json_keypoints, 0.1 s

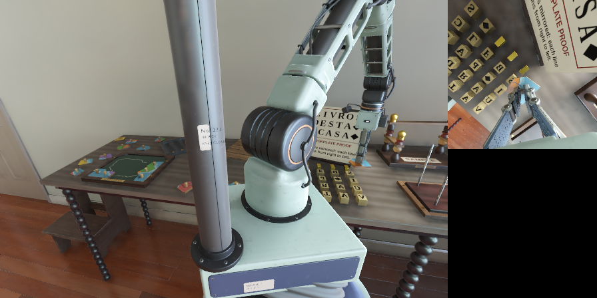R 326 -425 95, 0 0 -100, 70 -71 0, 11. Base. Camera -339 126 488, 91 -5 -42, -9 -99 -7
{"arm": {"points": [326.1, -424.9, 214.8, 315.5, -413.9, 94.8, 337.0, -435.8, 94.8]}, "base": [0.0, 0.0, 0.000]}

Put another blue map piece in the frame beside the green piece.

{"arm": {"points": [326.2, -424.5, 215.0, 317.0, -415.0, 95.0, 335.9, -434.2, 95.0]}, "base": [4.5, 15.3, 0.000]}
